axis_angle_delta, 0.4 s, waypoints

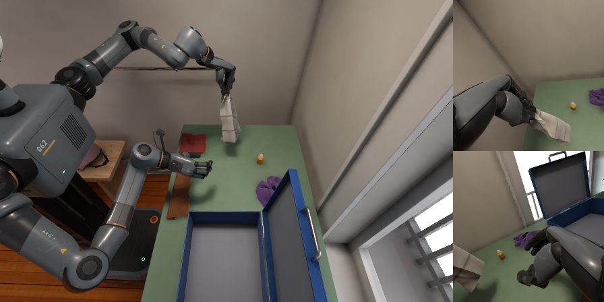R 538 70 162, 51 63 -58, 78 -63 0, 45, tips 17 16 123, 26 78 125, 6 78 124, -15 78 121. L 625 274 341, 11 -14 -98, -81 -59 -1, 0, tips 15 -37 124, 23 -44 123, 6 -51 125, -13 -47 121. Base. Camera 666 -450 825, -5 65 -76, 100 5 -2

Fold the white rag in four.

right gripper: 4.5; thumb: 0.0 0.0 0.0; index: 0.0 0.0 0.0; middle: 0.0 0.0 0.0; ring: 0.0 0.0 0.0
left position: 0.0 0.0 0.0; rotation: 0.66 -0.01 -0.75 0.1; thumb: 0.4 -2.1 -0.8; index: -0.1 0.7 -0.3; middle: 0.0 0.7 -0.4; ring: 0.0 0.0 0.0
base: 0.0 0.0 0.0
